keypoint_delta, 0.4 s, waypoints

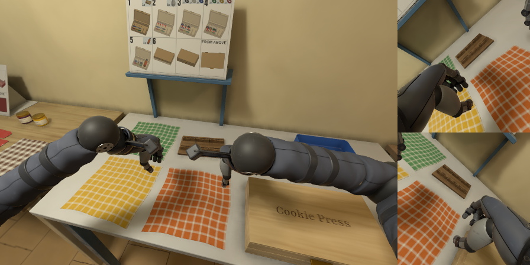R 73 406 316, -5 100 0, 5 0 100, 27, tips 15 18 124, 15 76 125, 6 44 75, -10 40 66, -22 39 59. L -139 406 358, 5 100 -1, -32 1 -95, 26, tips 15 -26 124, 21 -67 125, 4 -67 125, -13 -67 122, -28 -69 109. Base. Head 1 38. Camera 574, 0 62 79, 100 0 0

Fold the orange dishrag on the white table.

R499500500500500505499500496t500500500i500499500m500500500r500500500l500500500 L498500499498500496501500505t500500500i500500500m500500500r500501500l500500500 B500500484
